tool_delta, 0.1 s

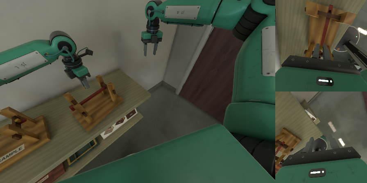R 80 275 579, 0 100 0, 97 0 26, 52. L -273 340 349, -1 100 -2, 79 0 -61, 13. Base. Camera 547, 0 74 67, 100 0 0

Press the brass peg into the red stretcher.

R500500500 L559505511500501501488 B500500500
